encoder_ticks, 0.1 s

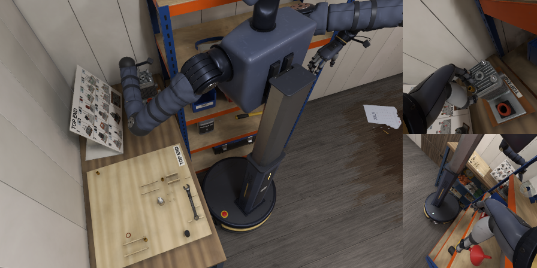R joints 72 143 -118 115 123 -70 -132, 17 -466 242, 0 0 -100, 13 99 0, 96, tips 15 -12 123, 21 106 124, 4 106 125, -13 107 122, -28 104 102. L joints 24 41 -26 94 44 -62 7, 578 287 190, 1 -2 -100, -96 28 -1, 30, tips 15 -25 124, 24 -69 125, 6 -69 125, -10 -41 65, -22 -40 58. Torso joints 931. Base. Camera -428 561 1135, 46 -30 -83, -59 -81 -4
2868,3675,707,3361,3453,1254,548,96,15,-12,123,21,106,124,4,106,125,-13,107,122,-28,104,102,2323,2519,1757,3121,2544,1346,2124,30,15,-25,124,24,-69,125,6,-69,125,-10,-41,65,-22,-40,58,931,0,0,2048

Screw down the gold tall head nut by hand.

2869,3673,706,3360,3453,1254,548,96,15,-12,123,21,106,124,4,106,125,-13,107,122,-28,104,102,2296,2429,1788,3169,2264,1215,2448,29,16,-25,124,24,-68,125,6,-70,125,-10,-40,65,-22,-40,59,931,0,0,2048
